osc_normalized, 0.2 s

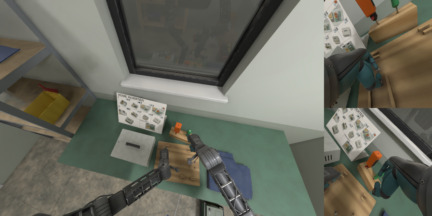R 418 -129 233, 0 0 -100, 94 34 0, 10, tips 18 29 106, 18 65 108, 6 44 74, -10 40 66. L 349 10 8, 0 0 -100, -97 -23 0, 7, tips 17 -31 107, 18 -63 108, 6 -43 75, -10 -40 66. Base. Head 11 59. Camera 227 13 946, 51 10 -86, 20 -98 0

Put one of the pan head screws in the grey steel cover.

[0.000, 0.000, 0.000, 0.000, 0.000, 0.000, 0.79, 0.000, 0.000, 0.000, 0.000, 0.000, 0.000, 0.000, 0.000, 0.000, 0.000, 0.000, 0.000, 0.010, 0.014, 0.001, 0.000, 0.000, 0.000, 0.85, 0.000, 0.000, 0.000, 0.000, 0.000, 0.000, 0.000, 0.000, 0.000, 0.000, 0.000, 0.000, 0.000, 0.000, 0.000, 0.000, 0.000]
